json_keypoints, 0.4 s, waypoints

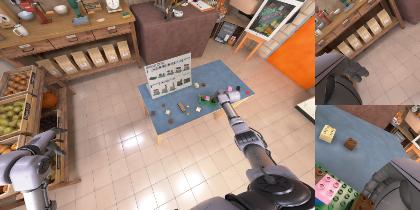R 464 -685 54, -1 0 -100, 79 -61 0, 25, tips 14 25 124, 22 65 125, 5 65 125, -12 42 56, -28 40 51. L 470 365 307, 0 0 -100, -100 0 0, 96, tips 15 12 123, 26 -105 124, 5 -106 125, -16 -106 122, -40 -102 103. Base. Head -23 62. Camera 219 -25 842, 43 -18 -88, -39 -92 0
{"right": {"points": [464.2, -685.2, 173.6, 445.7, -671.1, 53.7, 481.6, -699.0, 53.5], "thumb": [14.4, 24.6, 124.4], "index": [22.0, 64.9, 125.4], "middle": [5.0, 65.4, 124.9], "ring": [-11.7, 42.1, 55.6], "little": [-27.6, 39.7, 51.0]}, "left": {"points": [470.5, 364.6, 427.5, 412.5, 364.6, 307.5, 528.5, 364.6, 307.5], "thumb": [15.0, 12.0, 123.1], "index": [25.9, -105.4, 124.4], "middle": [5.0, -106.2, 125.3], "ring": [-16.1, -106.3, 121.7], "little": [-39.7, -102.0, 103.2]}, "base": [0.0, 0.0, 0.000], "head": [-0.399, 1.083]}

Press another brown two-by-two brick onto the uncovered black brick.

{"right": {"points": [463.7, -684.6, 171.8, 451.7, -675.1, 51.8, 475.8, -693.9, 51.8], "thumb": [19.0, 58.9, 111.5], "index": [20.1, 46.0, 118.5], "middle": [5.0, 50.4, 118.9], "ring": [-11.7, 43.1, 55.6], "little": [-27.6, 40.7, 51.0]}, "left": {"points": [470.6, 364.5, 427.5, 412.5, 364.5, 307.5, 528.5, 364.5, 307.5]}, "base": [0.0, -0.1, 0.000], "head": [-0.397, 1.083]}
